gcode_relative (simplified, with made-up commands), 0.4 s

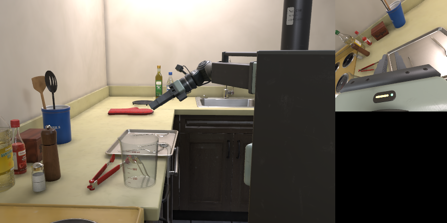R 131 829 193, -64 54 -55, 75 60 -29, 26. Camera -654 -128 410, 66 73 -19, 74 -67 0

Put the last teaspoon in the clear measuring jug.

G91 G1 X35.7 Y15.5 Z1.1 A9.9 B-10.0 C2.4 S26.3
